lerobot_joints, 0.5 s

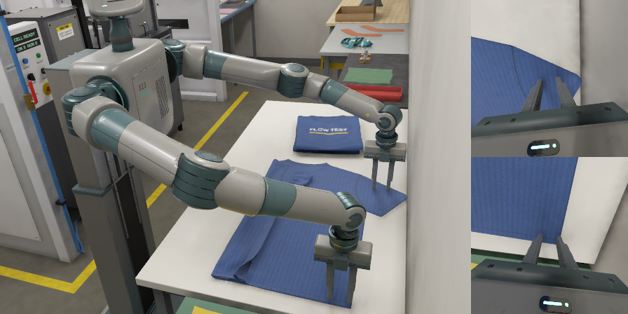R joints 86 28 -115 65 -82 65 -54, 735 -263 846, 0 0 -100, 100 0 0, 37. L joints 78 15 -97 32 -88 74 -73, 809 262 845, 0 0 -100, 100 0 0, 35. Torso joints 772. Base. Camera 795 -1055 1687, -32 81 -49, 94 33 -7
{"right_j1.pos": 86.2, "right_j2.pos": 28.0, "right_j3.pos": -114.6, "right_j4.pos": 64.8, "right_j5.pos": -81.7, "right_j6.pos": 64.6, "right_j7.pos": -54.2, "right_grip.pos": 29, "left_j1.pos": 78.0, "left_j2.pos": 15.4, "left_j3.pos": -97.1, "left_j4.pos": 31.6, "left_j5.pos": -87.7, "left_j6.pos": 74.5, "left_j7.pos": -73.3, "left_grip.pos": 27, "t1.pos": 771.8, "forward.pos": 0.0, "left.pos": 0.0, "turn_left.pos": 0.0}

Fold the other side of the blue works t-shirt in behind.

{"right_j1.pos": 85.2, "right_j2.pos": 27.6, "right_j3.pos": -114.6, "right_j4.pos": 63.8, "right_j5.pos": -81.9, "right_j6.pos": 64.0, "right_j7.pos": -54.6, "right_grip.pos": 29, "left_j1.pos": 77.2, "left_j2.pos": 14.4, "left_j3.pos": -97.0, "left_j4.pos": 29.2, "left_j5.pos": -87.6, "left_j6.pos": 73.9, "left_j7.pos": -74.6, "left_grip.pos": 27, "t1.pos": 771.8, "forward.pos": 0.1, "left.pos": 0.0, "turn_left.pos": 0.0}
